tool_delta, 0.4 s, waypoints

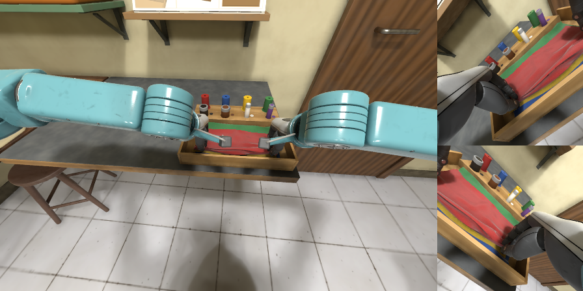R 153 315 286, 0 100 7, 8 -7 99, 0, tips 16 40 124, 21 53 125, 4 52 124. L -48 314 302, 1 100 7, -8 8 -99, 0, tips 16 -40 124, 21 -54 125, 5 -53 124. Base. Head 4 46. Camera 352, 0 72 69, 100 0 0

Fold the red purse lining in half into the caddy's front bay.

R500501503500500500518t499490500i500510500m500509501 L500499503500500500518t498510500i500490500m500491501 B500500500 E500500
